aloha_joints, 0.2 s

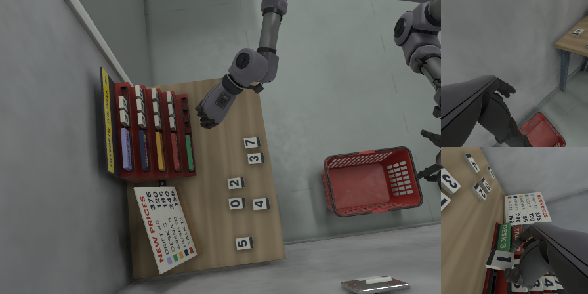R joints -36 -5 116 -55 -43 24, 279 -358 101, 4 -58 -81, 98 -15 16, 17, tips 14 23 124, 22 66 125, 5 44 64, -12 41 57, -28 39 51. L joints -12 -3 138 -2 -99 5, 334 258 187, -17 -8 -98, -98 -10 18, 96, tips 15 12 123, 26 -105 124, 5 -106 125, -16 -106 122, -40 -102 103. Torso joints 541. Base. Camera 590 -263 1101, -22 -3 -98, -13 99 0
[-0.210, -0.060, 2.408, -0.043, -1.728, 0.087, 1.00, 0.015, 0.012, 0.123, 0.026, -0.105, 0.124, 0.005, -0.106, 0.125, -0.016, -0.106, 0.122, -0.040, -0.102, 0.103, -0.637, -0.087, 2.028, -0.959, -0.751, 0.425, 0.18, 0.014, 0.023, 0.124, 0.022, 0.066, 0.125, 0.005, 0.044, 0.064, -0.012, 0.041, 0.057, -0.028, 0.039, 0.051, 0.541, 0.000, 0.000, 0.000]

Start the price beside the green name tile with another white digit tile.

[-0.209, -0.063, 2.408, -0.044, -1.728, 0.086, 1.00, 0.015, 0.012, 0.123, 0.026, -0.105, 0.124, 0.005, -0.106, 0.125, -0.016, -0.106, 0.122, -0.040, -0.102, 0.103, -0.667, 0.026, 1.837, -1.490, -0.657, 0.861, 0.02, 0.017, 0.036, 0.121, 0.021, 0.054, 0.122, 0.005, 0.045, 0.063, -0.011, 0.041, 0.057, -0.027, 0.040, 0.051, 0.541, 0.000, 0.000, 0.000]
